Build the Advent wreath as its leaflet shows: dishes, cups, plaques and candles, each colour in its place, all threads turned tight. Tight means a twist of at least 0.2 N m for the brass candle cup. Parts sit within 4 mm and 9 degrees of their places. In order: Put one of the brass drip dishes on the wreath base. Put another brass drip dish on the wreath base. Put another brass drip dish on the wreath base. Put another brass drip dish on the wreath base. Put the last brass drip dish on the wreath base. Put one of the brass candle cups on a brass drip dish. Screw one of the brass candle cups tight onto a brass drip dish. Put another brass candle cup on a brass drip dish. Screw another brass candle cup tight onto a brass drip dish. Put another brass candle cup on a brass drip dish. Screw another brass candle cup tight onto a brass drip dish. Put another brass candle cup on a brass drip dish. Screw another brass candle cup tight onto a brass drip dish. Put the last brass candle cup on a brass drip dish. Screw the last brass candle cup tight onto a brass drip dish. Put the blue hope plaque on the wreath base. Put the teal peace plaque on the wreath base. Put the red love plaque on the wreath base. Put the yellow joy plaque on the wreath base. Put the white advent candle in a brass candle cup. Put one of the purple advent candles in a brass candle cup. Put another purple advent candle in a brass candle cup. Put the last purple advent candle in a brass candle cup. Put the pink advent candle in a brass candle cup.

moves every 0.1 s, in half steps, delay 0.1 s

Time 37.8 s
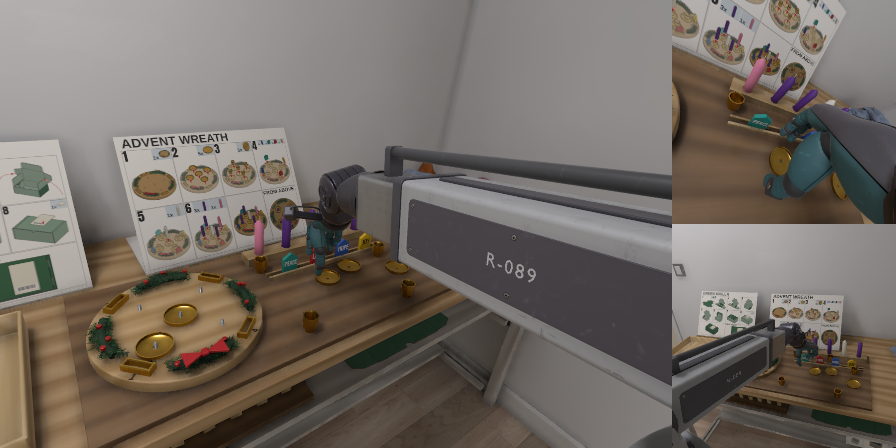C525 R502605423499600500486500599060t515510622i523585623m506585623r491531578l482532570e520548373

R526546530501518498500
R509540512
R501522503
R500508500
hold
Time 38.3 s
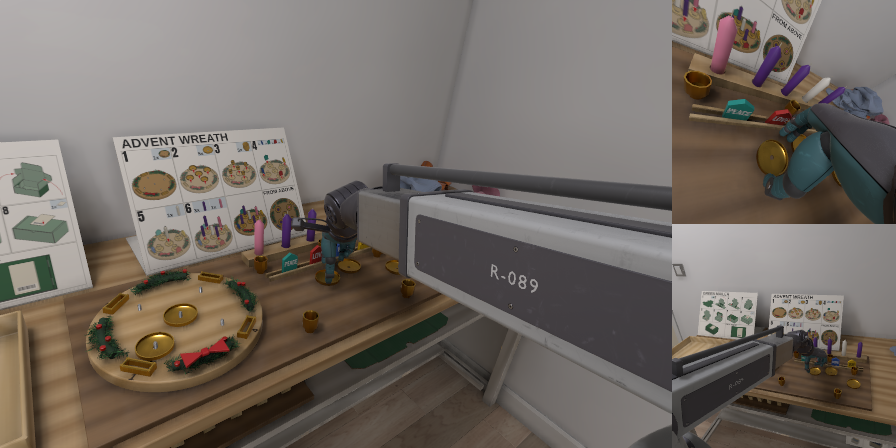C525 R507614428499600500498500600060t515510622i523585623m506585623r491531578l482532570e521556379

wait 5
R499502502
R499506502
R501510503
R501512503
R499512502
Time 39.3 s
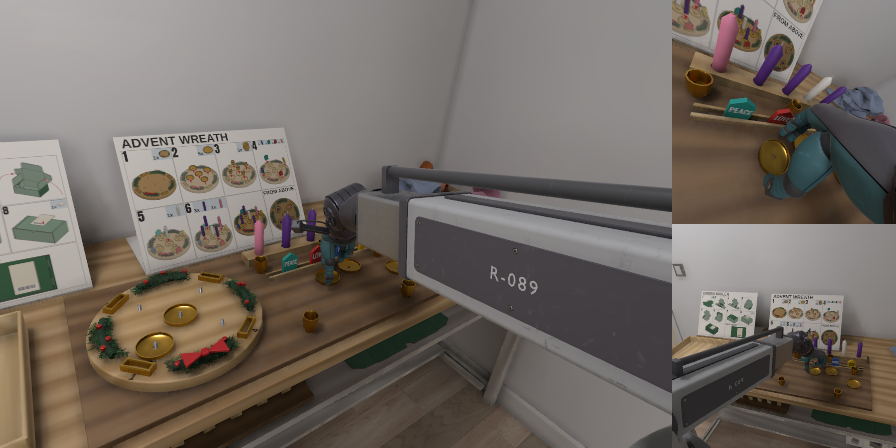C525 R507615428500600500498500600060t515510622i523585623m506585623r491531578l482532570e521557379

R500512500
R502510501
R501510503
R499508502
R500508500
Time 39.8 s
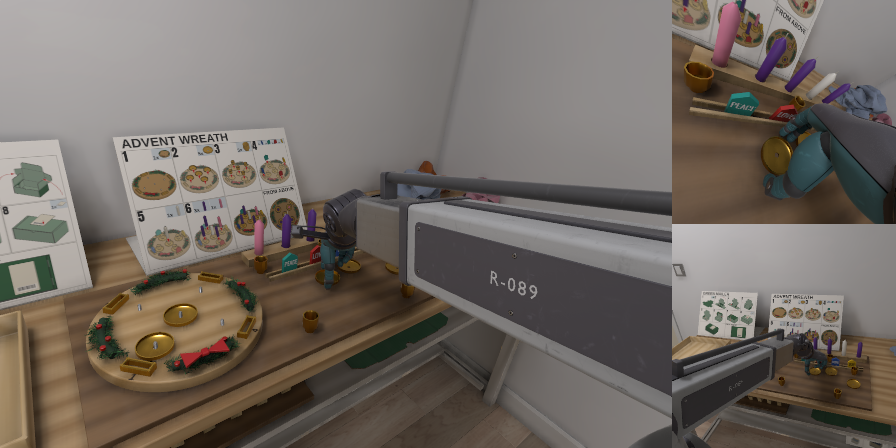C525 R507618428499600500498500600060t515510622i523585623m506585623r491531578l482532570e521560379

R500500500
Rt500499500
hold
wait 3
Rt500501500i500496500m500499500
Rt500504500i500493500m500495500
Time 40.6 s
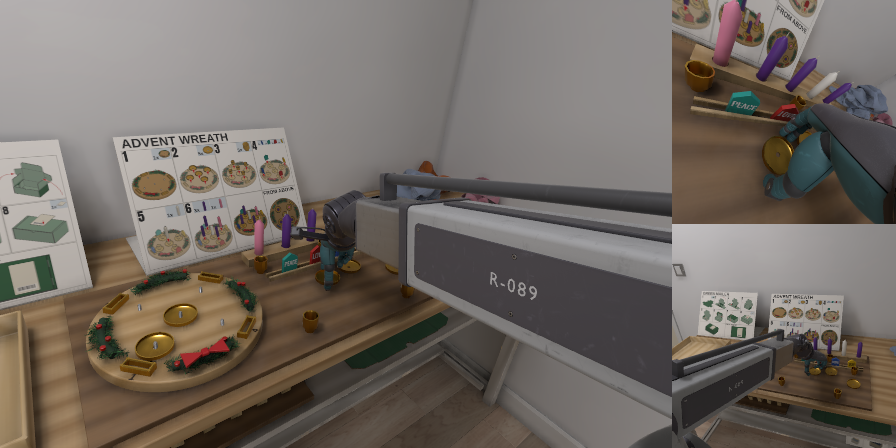C525 R507618428500600500498500600061t515509622i523585623m506585623r491531578l482532570e521560379

Rt500507500i500493500m500492500
Rt500510500i500494500
Rt500509500i500494500m500495500
Rt500501500i500498500m500498499r500500499
R501502503t501506499i500496500m500495499r500499497l501499498
Rt501512498i499493500m500492498r500499496l501499496
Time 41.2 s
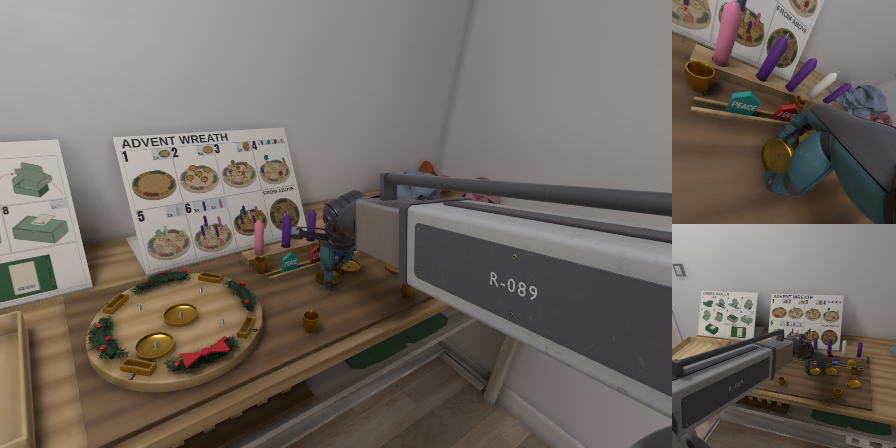C525 R507618428500600500498500600050t515513622i524578623m506579623r491531578l482532570e521560379

Rt501514498r500499496l502499496
Rt501517497i499491499m500491498r500499496l502500496
Rr500499496l502500496
Rm500490498r500499496l501499496
R499494502r500499496l500499496
R500486500m500491498r500499496l500499496
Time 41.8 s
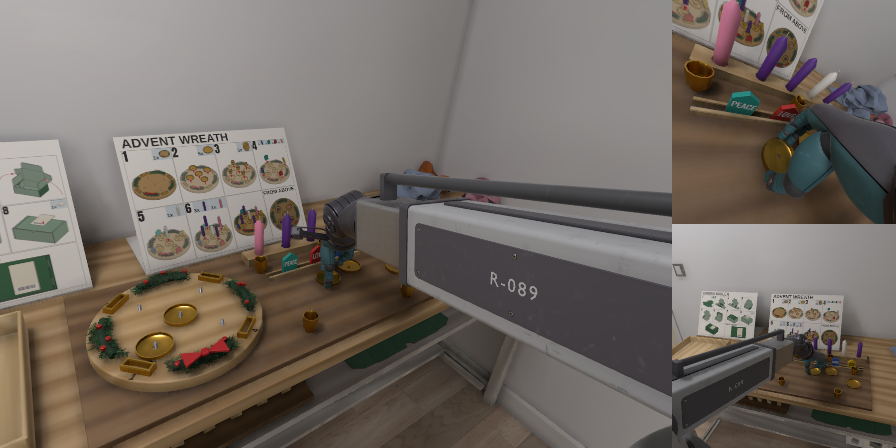C525 R507618428499600500498500600048t515514622i524577623m506578623r492529572l484531562e521560379

R498470499r500499496
R495454497r500499496l500500498
R471442487500502500500r500500496
R442440472
R414460457498502499500
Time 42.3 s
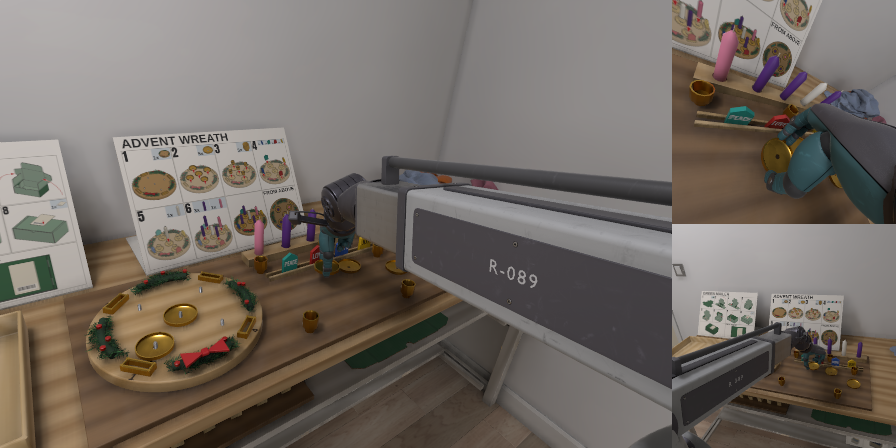C525 R504609427499600500498500600048t515514622i524577623m506578623r492528567l483530558e519552378

R395484446498502499500r500500497l501501499
R385496442500502500500
R382498440500504500500
R384498441499504502500
R384498441499502502500
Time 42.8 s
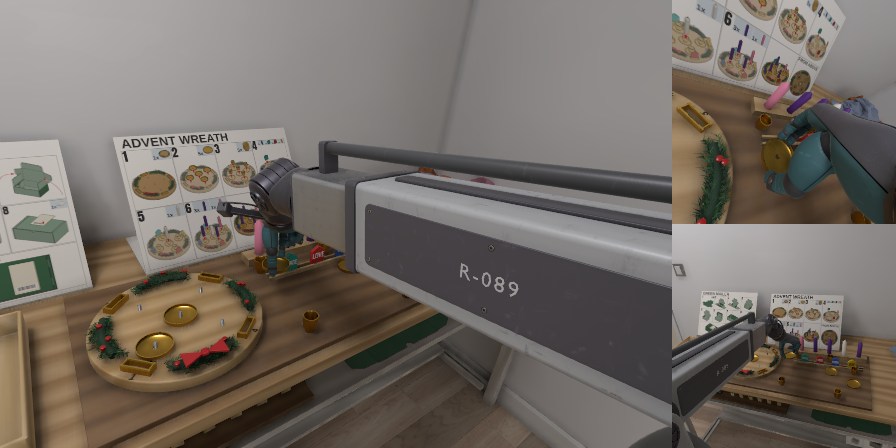C525 R477603413501600500501500600048t515514622i524577623m506578623r492528565l484531556e495547366

R385498442499502502500
R385498440
R386496441497502501500
R387496443497504501500
R397502450
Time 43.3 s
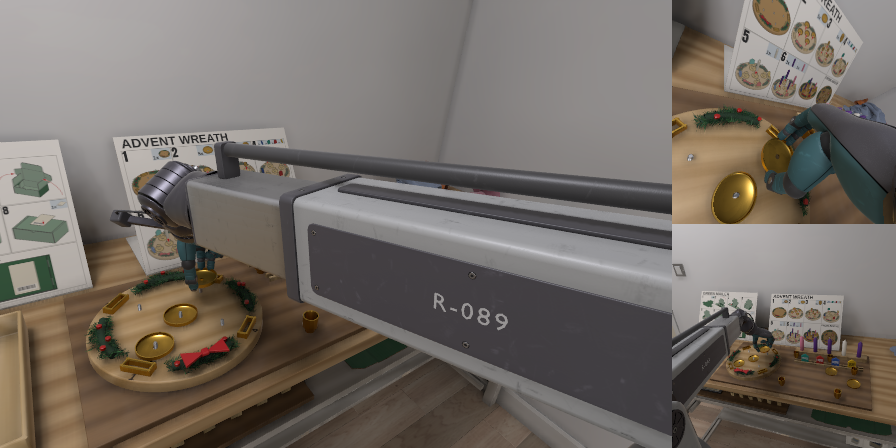C525 R445602396500600500504500600048t515514622i524577623m506578623r492528565l484531556e467547353

R415510455499502502500
R445522471
R469530486
R489520496
R497506501500500500500
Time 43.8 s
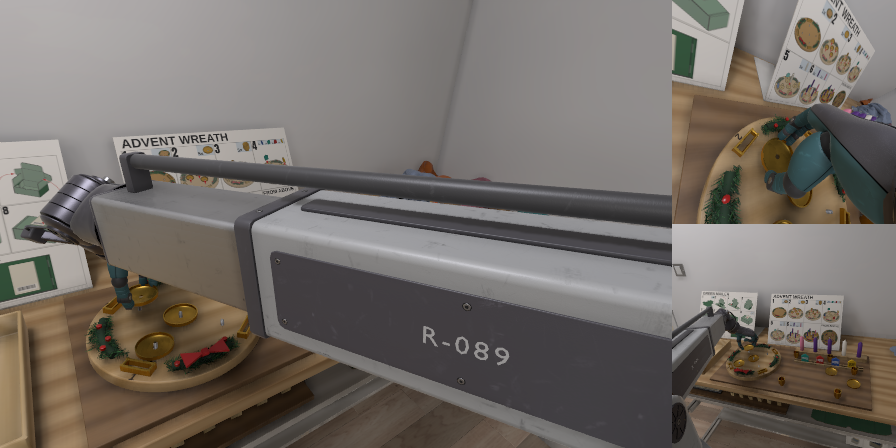C525 R425606386500600500506500600048t515514622i524577623m506578623r492528565l484531556e448551346

hold
hold
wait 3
R501502503
R500504504
R499506506
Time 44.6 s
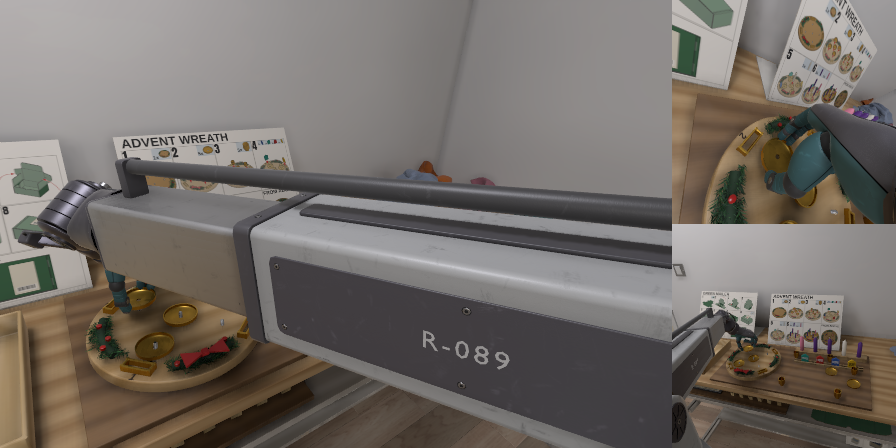C525 R425607386500600500506500600048t515514622i524577623m506578623r492528565l484531556e447552346

R500508504
R502510501
R502510501
R499508502
R499508502
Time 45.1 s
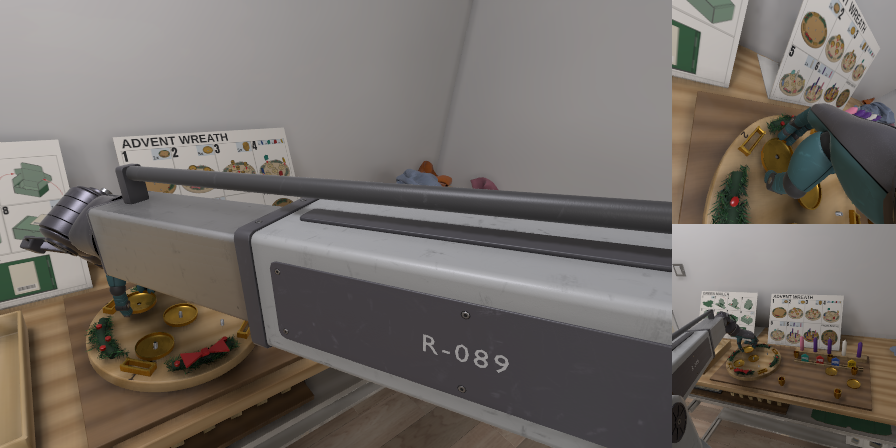C525 R424610386500600500506500600048t515514622i524577623m506578623r492528565l484531556e447554346

R502508501
R502508501
R501508503
R501508503t500517497m500492499r500501498l500500501
R502506501
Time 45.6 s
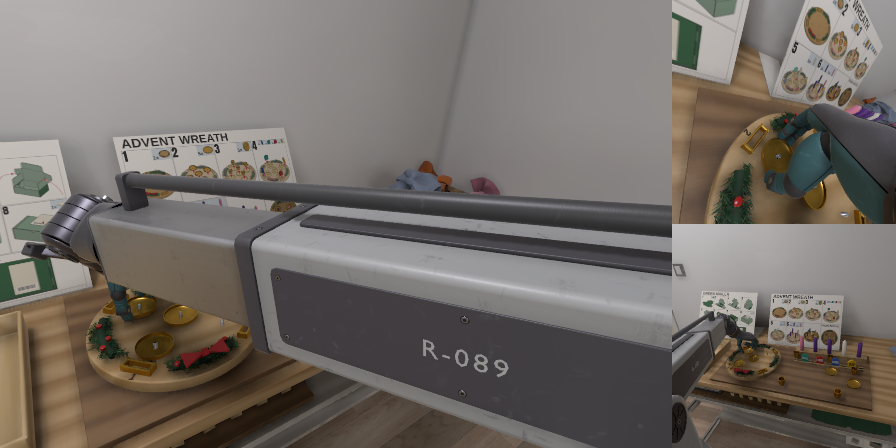C525 R424612386500600500506500600048t515514622i524577623m506578623r492528565l484531556e447556346

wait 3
Rt500508499i500496500m500495499r500500499
Rt501500500i500501500m500499500r500500501l501500500
Rt500499500m500501500r499500500l500500499
Rt500499500r500500499l499500500
R501492503t500499500i500501500m500501500r500500499l500500501
R501478503t500498500m500501500l500500501
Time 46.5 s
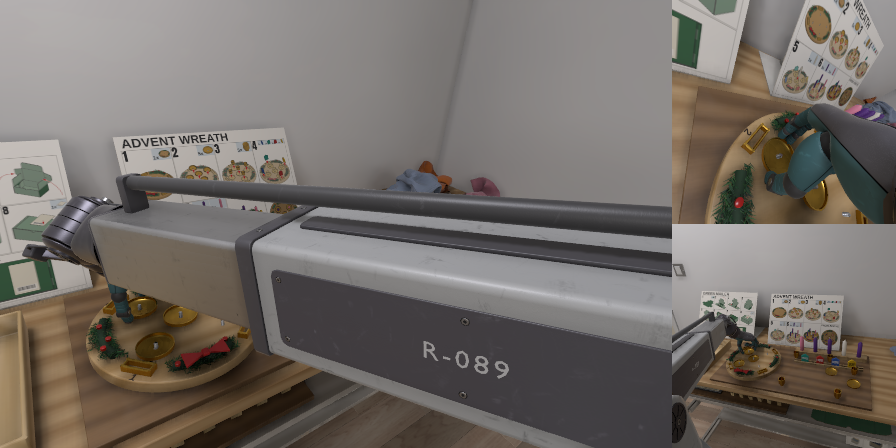C525 R424613386500600500506500600051t515513622i524579623m506580623r492529564l483531555e447556346

R507462504t500495500i500505500m500505500r500500501
R516454508t500496500i500506500m500506500r500501507l500499505
R543458521t500498500r499501506l500500509
R572466536i500503500l500501510
R596482546t500501500r499501503l500502509
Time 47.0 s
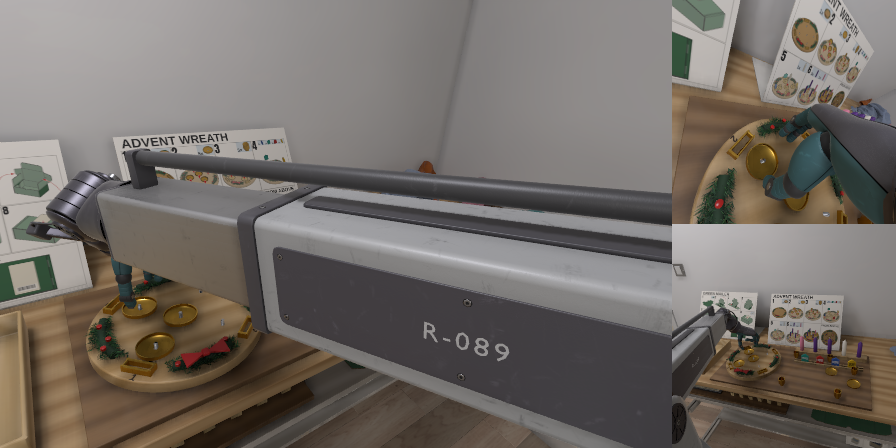C525 R429604389500600500506500600061t515509622i524584623m506585623r492529569l483530561e451548348

R606496552r500501503
R613500557r500501503l500501504
R616500556r500501503
R612500554l500501502
R612502554r500500502
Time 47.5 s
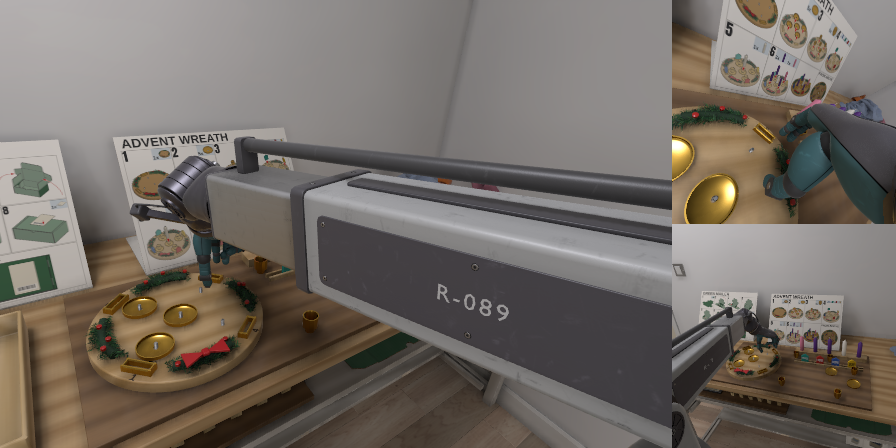C525 R457601402500600500506500600061t515509622i524586623m506586623r492531576l482532569e477546358

R612500554
R614500555l501500501
R613500557501502498500
R613500557
R614500555
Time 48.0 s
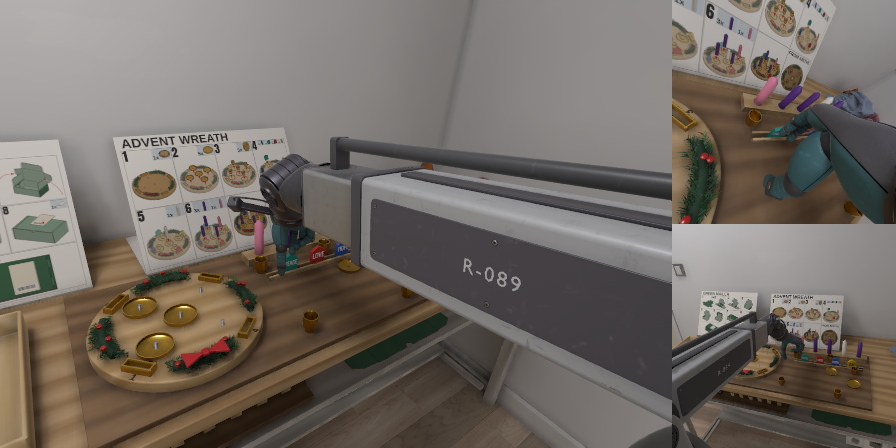C525 R488601416500600499506501600061t515509622i524586623m506586623r492531578l482532570e503546368

R612500554
R612500554
R613500557
R610500555
R612500554
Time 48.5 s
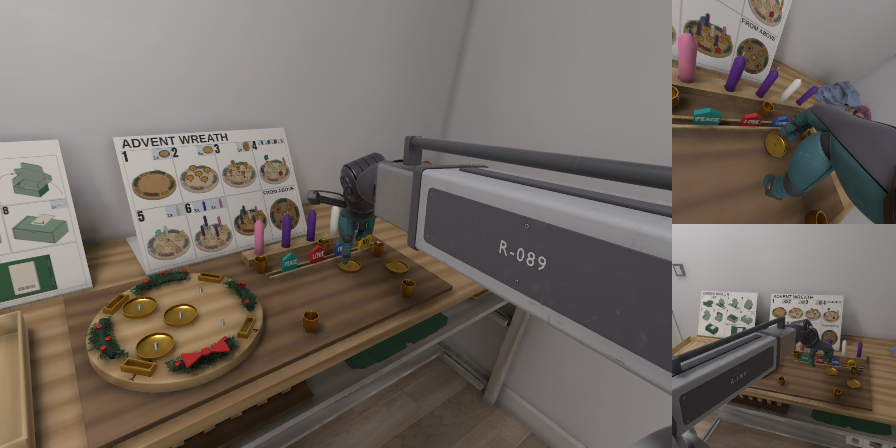C525 R518601431500600499506501600061t515509622i524586623m506586623r492531578l482532570e529546380

R612504554
R606510552501502498500
R579534539
R550556526
R523556512
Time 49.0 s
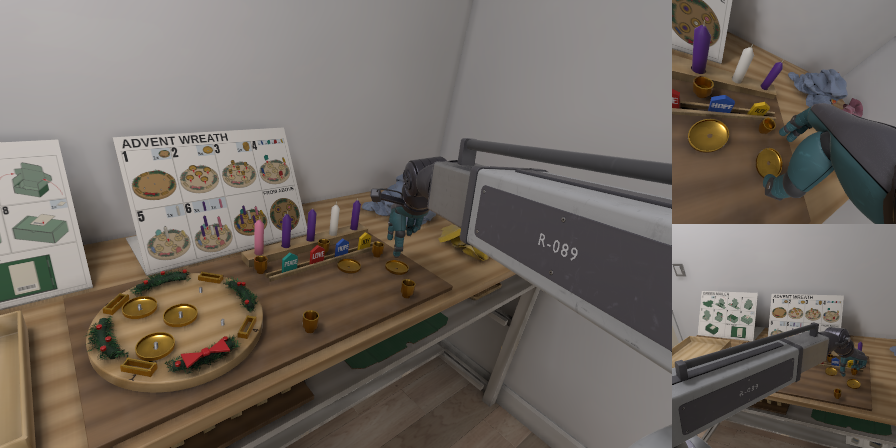C525 R546604444500600499507501600061t515509622i524586623m506586623r492531578l482532570e551549392

R505542503
R500524500
hold
hold
hold
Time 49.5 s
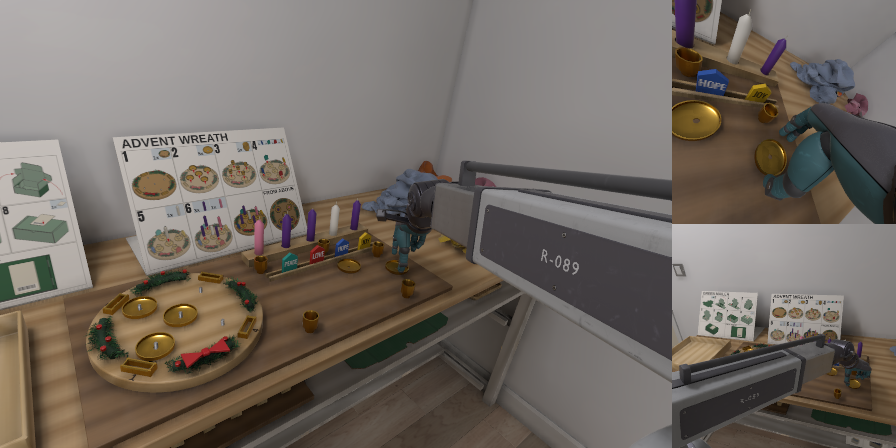C525 R550614445500600500507500600061t515509622i524586623m506586623r492531578l482532570e554557394

hold
hold
R497502501
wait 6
R497502501
R496506500
R496510500
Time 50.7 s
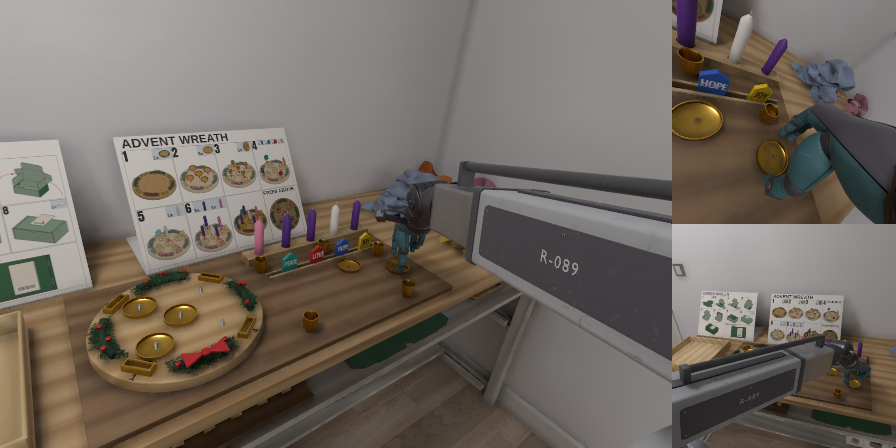C525 R549614445500600500507500600061t515509622i524586623m506586623r492531578l482532570e554557394

R497512501
R500512500
R500510500
R499508502
R499508502
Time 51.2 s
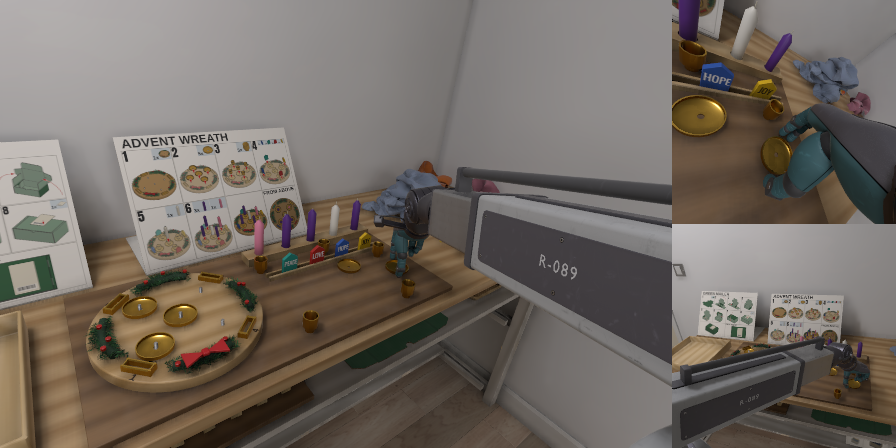C525 R549617445500600500507500600061t515509622i524586623m506586623r492531578l482532570e553559393

R499508502
R499508502
R500500500
R500500500
hold
hold
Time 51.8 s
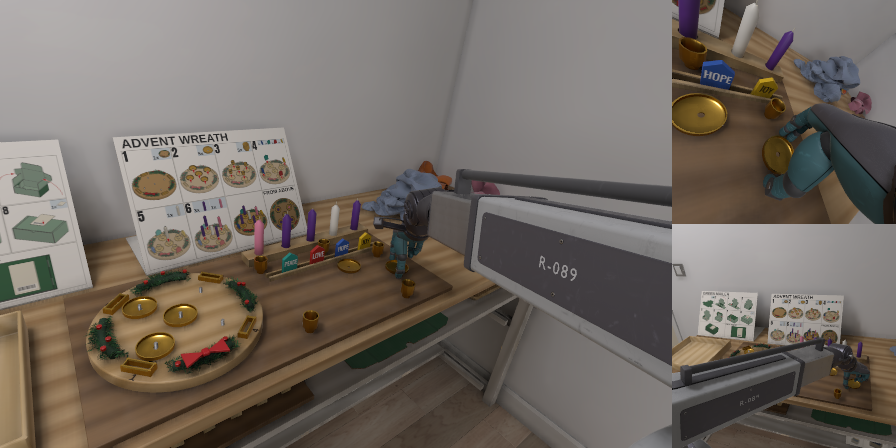C525 R549618445500600500507500600061t515509622i524586623m506586623r492531578l482532570e553560393

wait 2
Rt500501500i500499500m500499500
Rt500504500i500495500m500496500
Rt500508500i500492500m500492499
Rt500511500i500490500m500490499
Ri500495500m500494500
Rt501499500i499500500m500499500
Rt501506499i499497500m500497499r500499498l501500499
Rt501512497i499494499m500494498r500499496l501499496
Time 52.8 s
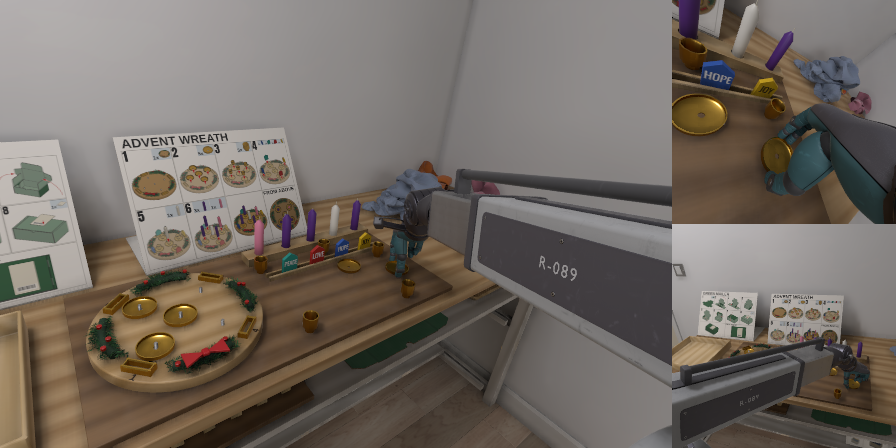C525 R549618445500600500507500600051t515513623i524579623m506580623r492531578l482532570e553560393

Rt501514497i500493499m500493498l502499496
Rt501516497i500491499m500491498r500499496l502499496
Ri499490500r500499496l502500496
Rr500499496l501499496
R499496502r500499496l501499496
R499488502i499491499r500499496l500499496
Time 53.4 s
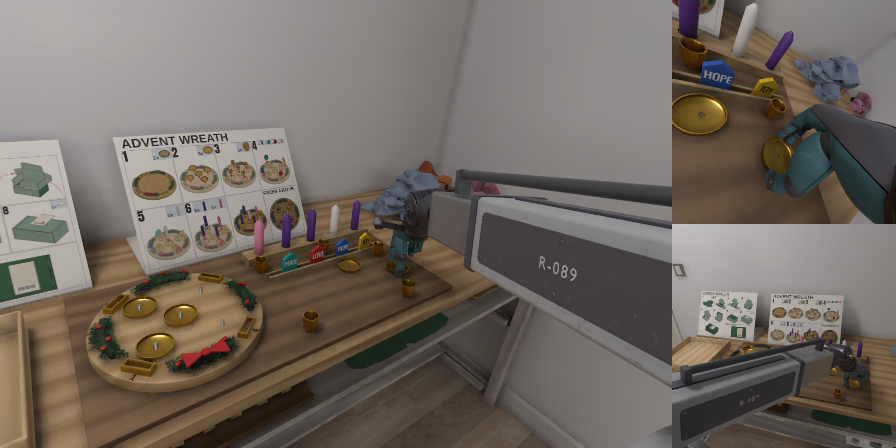C525 R549618445500600500507500600049t515514622i524578623m506578623r492530572l484531563e553560393

R495474497r500499496
R487460490r500499496l500500498
R463462473r500499496l500501498
R436472455
R416480438
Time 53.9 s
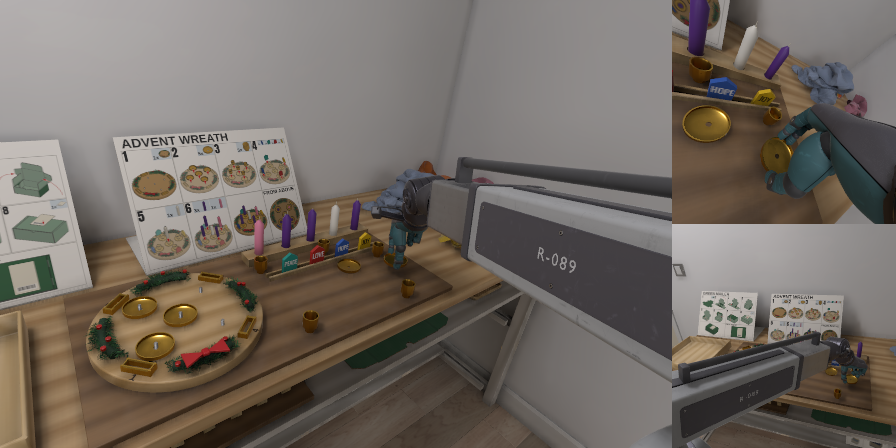C525 R545611442500600500507500600049t515514622i524578623m506578623r492528567l483530558e550554390

R404488428t500516497r500501497
R398492425
R397492426499502502500
R396492425
R397492424
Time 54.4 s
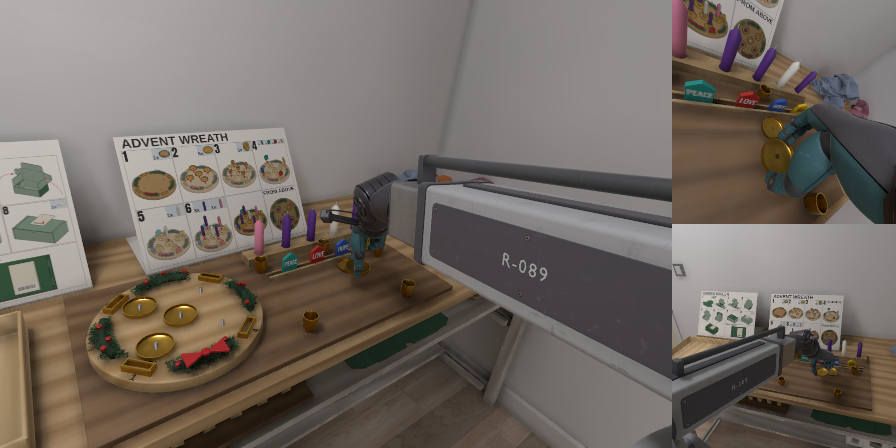C525 R519607423500600500508500600049t514514622i524578623m506578623r492529564l483531557e529550372

R397492424
R397490424
R398492425
R398492425
R397492426497502501500
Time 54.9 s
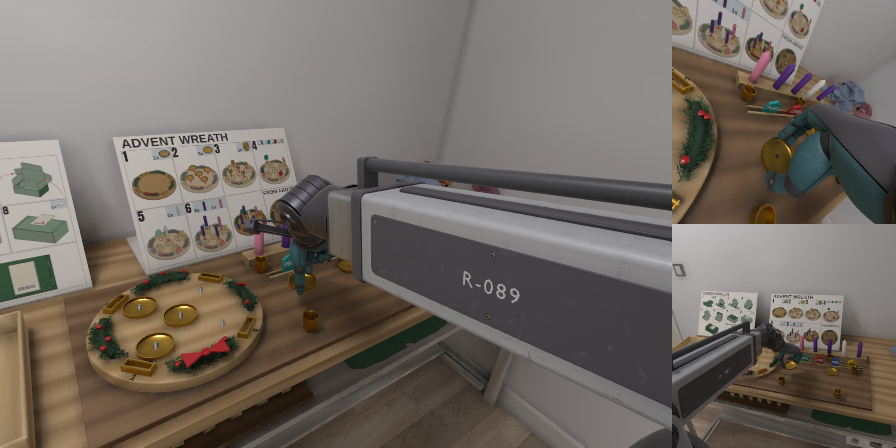C525 R492604402501600501508499600049t514514622i524578623m506578623r492529564l483531557e507548354

R397492426t502516497r499500498l501500500
R408496432
R419502441
R444514461
R470528480
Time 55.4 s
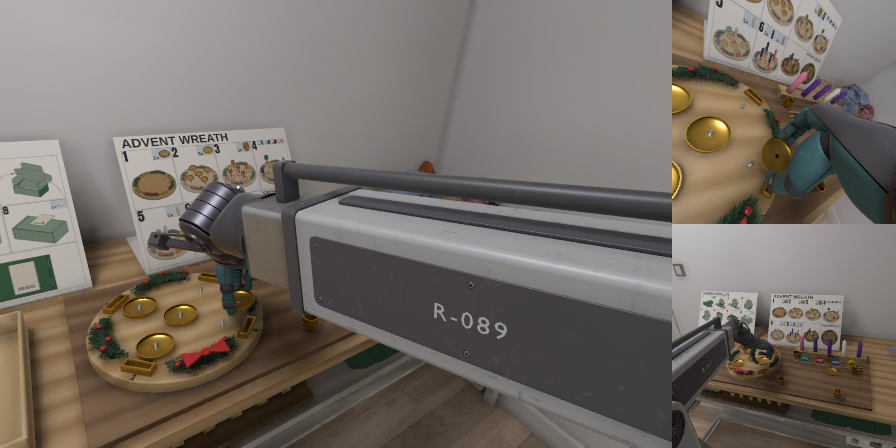C525 R466603383501600501510499600049t514514622i524578623m506578623r492528564l483531556e486547339

R488524493
R496512500
R501502503
hold
hold
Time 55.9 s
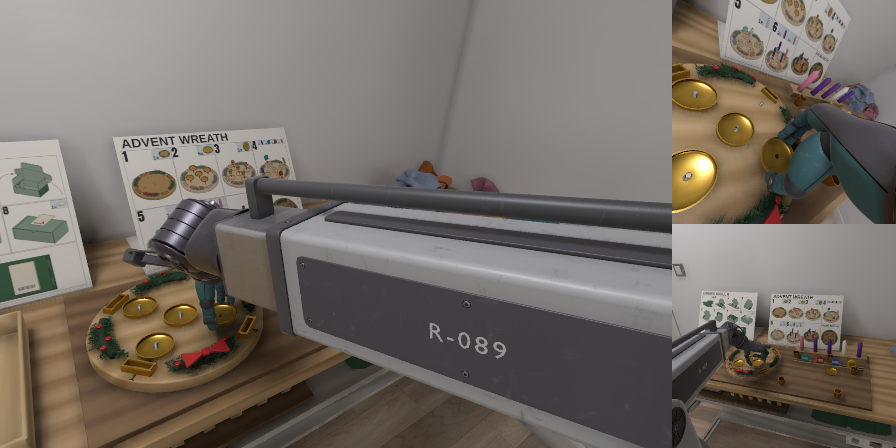C525 R462607380500600500509500600049t514514622i524578623m506578623r492528564l483531556e482551337

hold
hold
R502500504
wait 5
R502500504
R503504507
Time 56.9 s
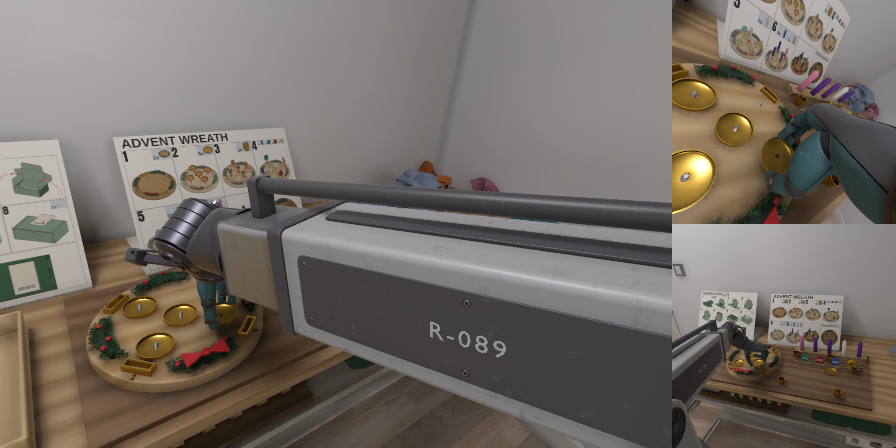C525 R462607380500600500509500600049t514514622i524578623m506578623r492528564l483531556e482551338

R503508507
R502508504
R501508503
R499508502
R499510502
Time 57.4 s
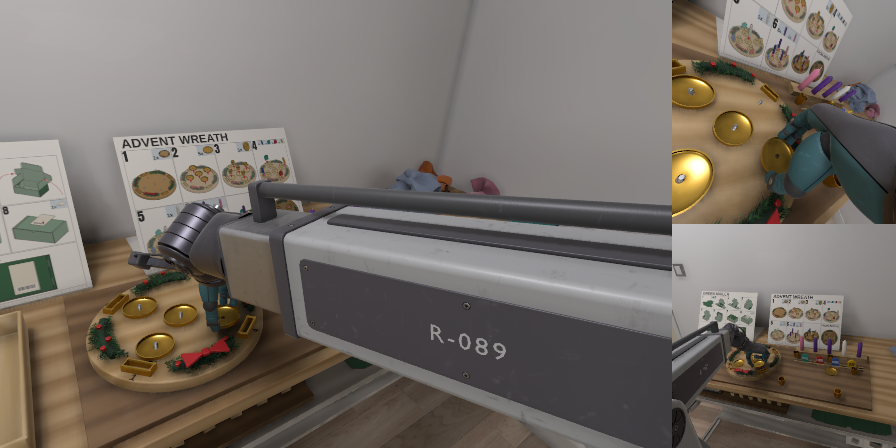C525 R462609381500600500509500600049t514514622i524578623m506578623r492528564l483531556e482552338

R501510503
R502508501
R502508501
R501510503
R501510503
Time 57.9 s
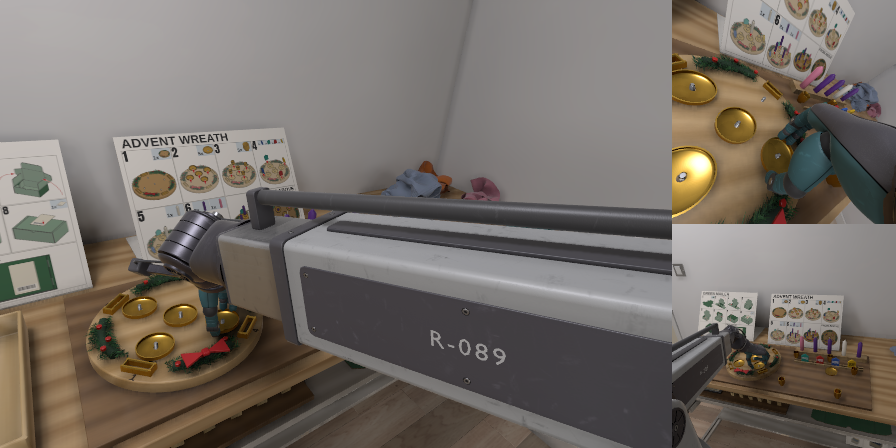C525 R462612381500600500509500600049t514514622i524578623m506578623r492528564l483531556e482554338

R501506503
R501500503
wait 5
Rt502513498i500493499m499493499l500500501
Rt501505500i500497500m500497500r500500499l500500501
Rt500499500i499500500m501500500r501500500l501500500
R502498501i500501500m500501500r501500500l501500500
R502490501i500501500r499500500
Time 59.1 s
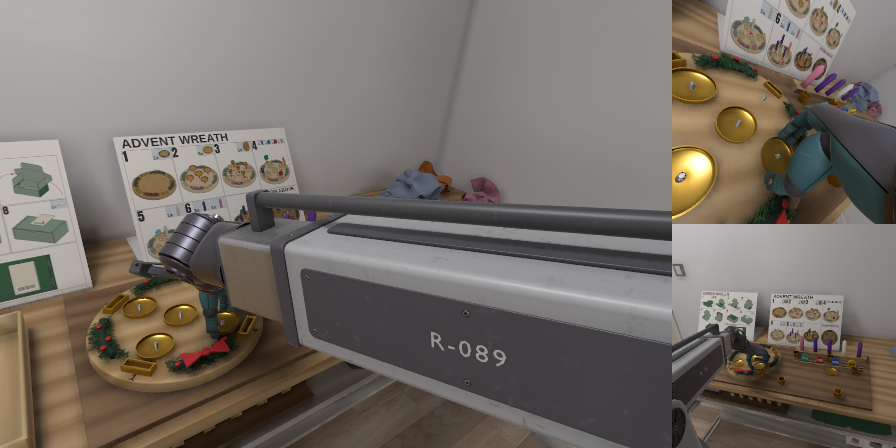C525 R462612381500600500509500600051t515513622i524579623m507579623r493528564l483531556e482555339

R501478503t500499500i500501500m500501500r499500500
R505464508500502500500t500498500i500502500m500502500
R512456514500504500500t500496500i500506500m500506500r500501505l500501504
R534458537500508500500m500505500l500500505
R555470559500514500500l500501509
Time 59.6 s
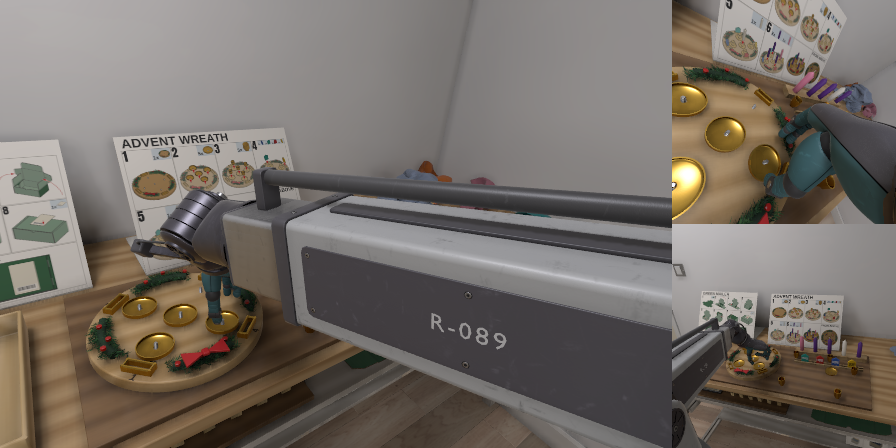C525 R464604383500600500511500599058t515510622i524583623m506583623r492529567l483531558e483549339

R572484581500518500500r499502508l500500505
R582496592500520500500l499501508
R586500594500522500500t500501500r499502506
R584500593500522500500r500501503l500501505
R585500596503522499500
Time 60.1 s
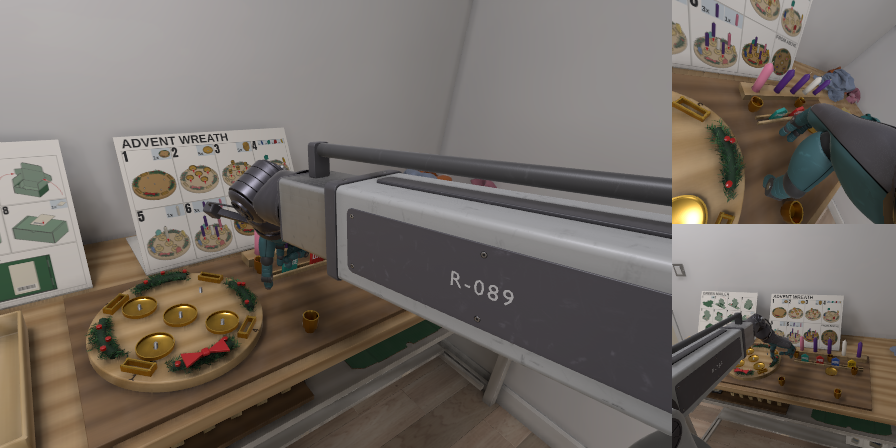C525 R485601405500600499529501596061t515509622i524585623m506585623r491531577l482532568e495545357

R586502597503522499500
R586502594501522498500
R584500593501522498500
R584502593501522498500
R580510588501520498500
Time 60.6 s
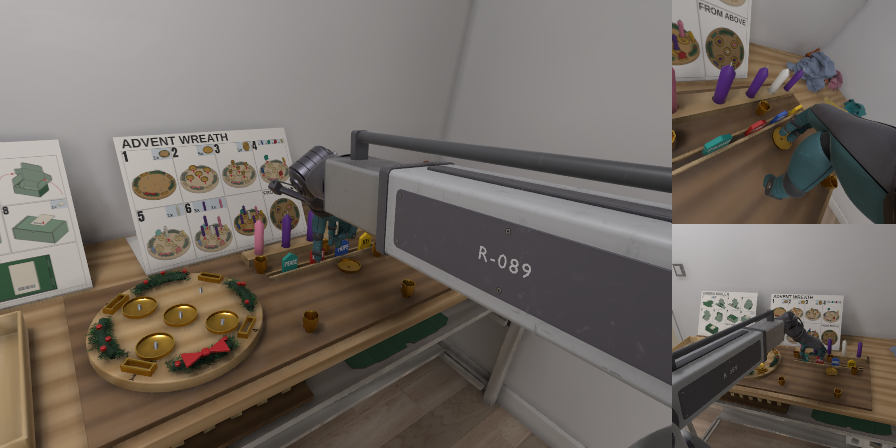C525 R508601430500600500548501588061t515510622i524585623m506585623r491532578l482532570e508546380

R560534567501516498500
R540556545501510498500
R517556522
R505546508502502501500
R500526500
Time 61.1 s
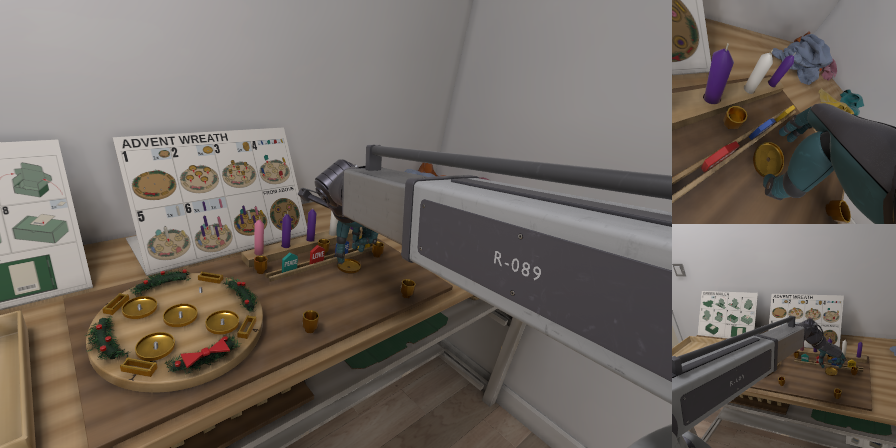C525 R520612443500600500556500583061t515510622i524585623m506585623r491532578l482532570e516554396

R500508500
hold
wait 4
R498500499
hold
hold
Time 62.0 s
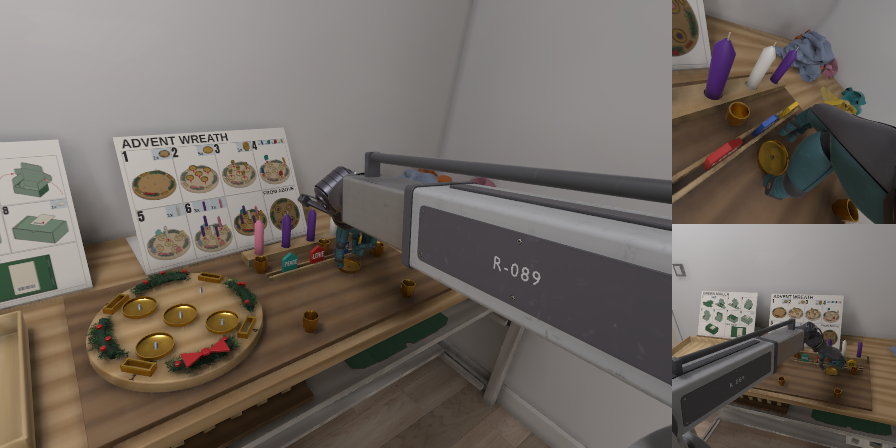C525 R520614442500600500557500582061t515510622i524585623m506585623r491532578l482532570e516557395

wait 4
R501504503
R501508503
R500510500
R500510500
R499512502
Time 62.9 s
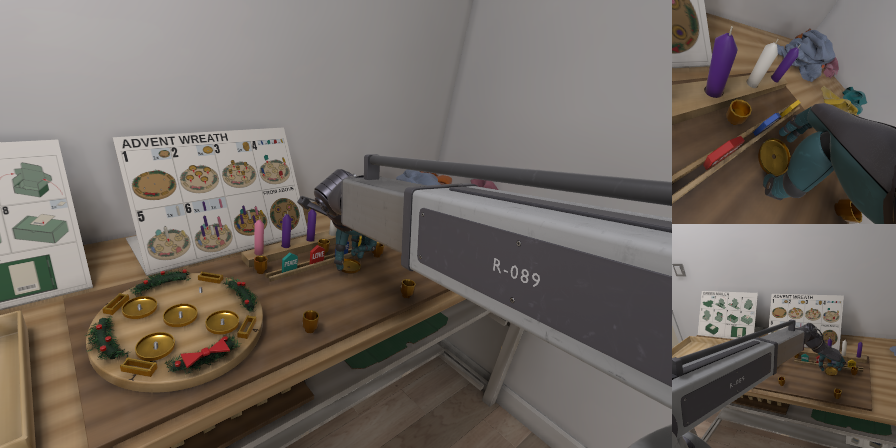C525 R520615442500600500557500582061t515510622i524585623m506585623r491532578l482532570e516558395

R499512502
R500510500
R502510501
R502508501
R500508500
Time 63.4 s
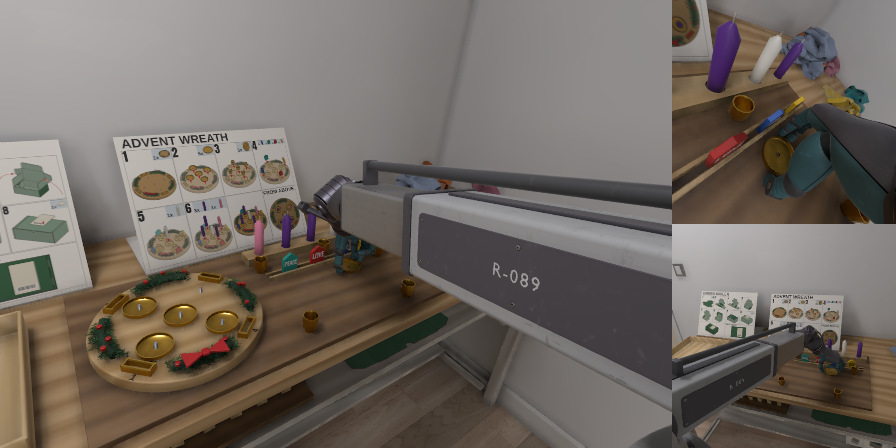C525 R520618442500600500557500582061t515510622i524585623m506585623r491532578l482532570e516560396

R499500502
hold
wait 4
Rt500502500i500498500m500498500
R500500500t500505500i500494500m500495500
Rt500508500i500491500m500491500
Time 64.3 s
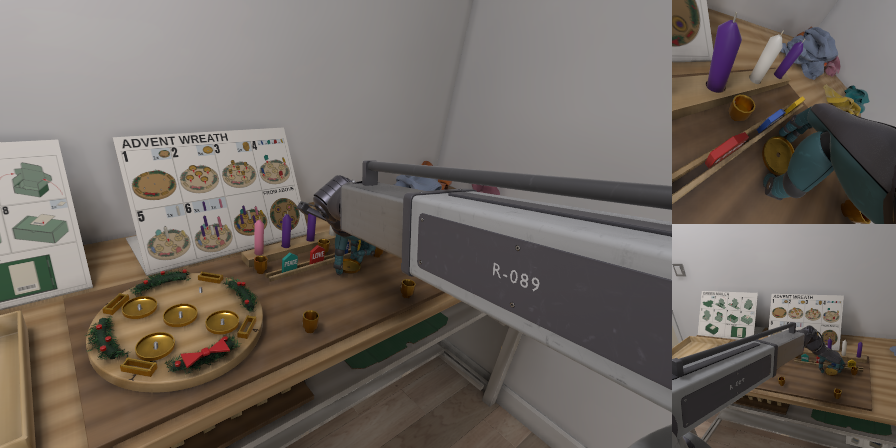C525 R519618443500600500557500582060t515510622i524585623m506585623r491532578l482532570e516561396

Rt500510500i500495500m500495500
Rt500499500i500499500m500500499
Rt501503499i499498500m500498499
Rt501509498i499494500m500494499r500499496l501500497
Rt501514498i499492500m500492499l501499496
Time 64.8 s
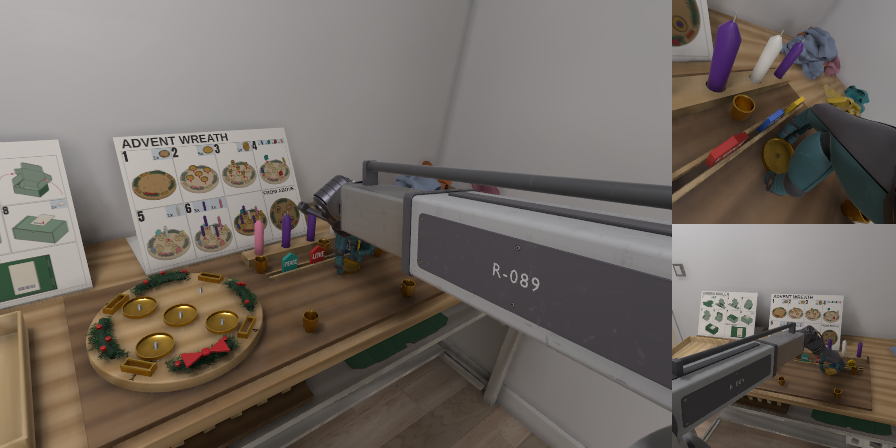C525 R519618442500600500557500582051t515514622i524580623m506580623r491532578l482532570e516561396

Rr500499496l502499496
Rt501515497i499491499m500491498r500499496l501499496
Rr500499496l501500496
Rr500499496l501500496
R500494500m500492499r500499496l501500496
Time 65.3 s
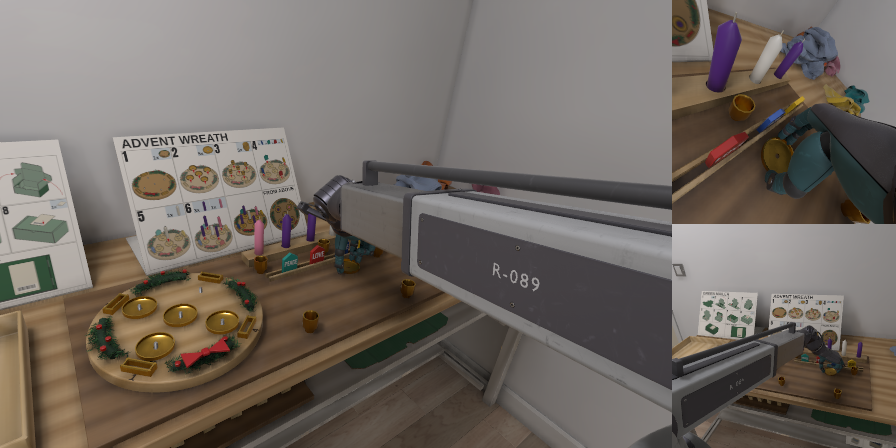C525 R519618442500600500557500582049t515515622i524578623m506579623r492530572l483531563e516561396

R500486500r500499496l501500496
R500468500
R498452499498496499500r500499496l500500498
R484432492500486500500
R463426480500470500500r500500496
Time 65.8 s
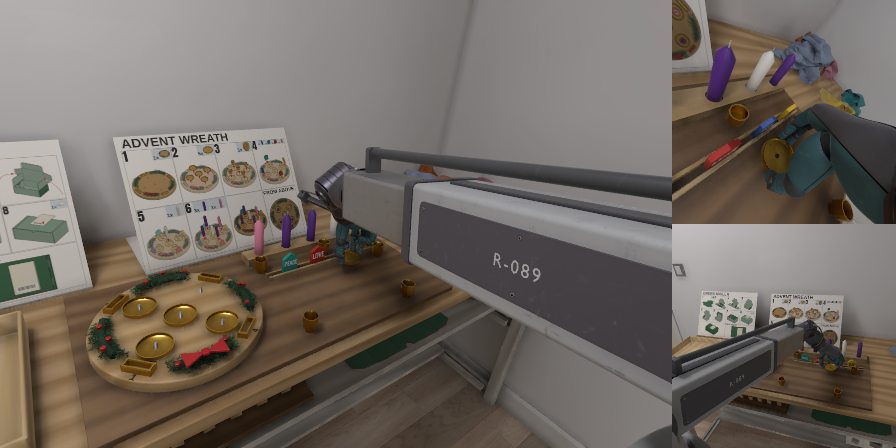C525 R519610442500600500554500584049t515515622i524578623m506579623r492528567l484531558e516555395

R430448460500444500500
R404478447500422500500
R392494439500412500500
R388500437500410500500
R388502437502410501500
